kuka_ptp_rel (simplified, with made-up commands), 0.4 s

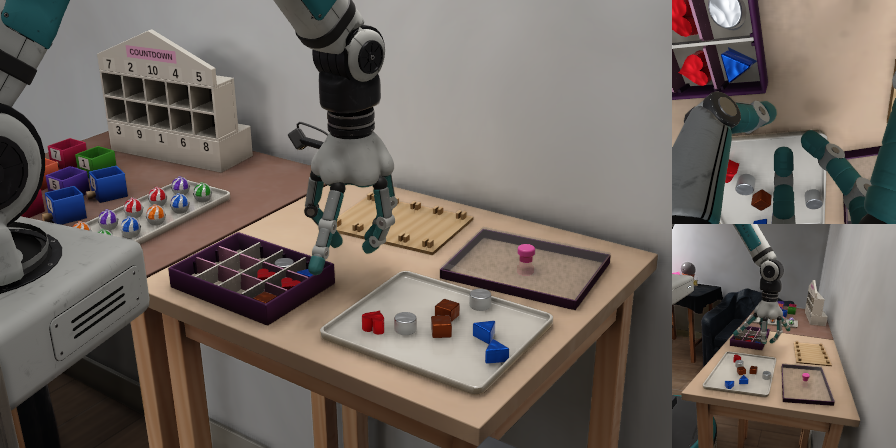R joints 18 30 112 1 38 51, 530 -152 70, 0 1 -100, 35 -94 0, 32, tips 0 -24 147, 113 -36 129, 14 19 147, -14 19 147, -111 -36 131. Torso joints 661. Camera -480 -670 613, 80 43 -42, 46 -89 -4

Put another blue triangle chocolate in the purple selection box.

PTP_REL {A1 12.56, A2 -0.29, A3 -0.13, A4 -0.24, A5 0.63, A6 -6.09}
GRIP(32.1)
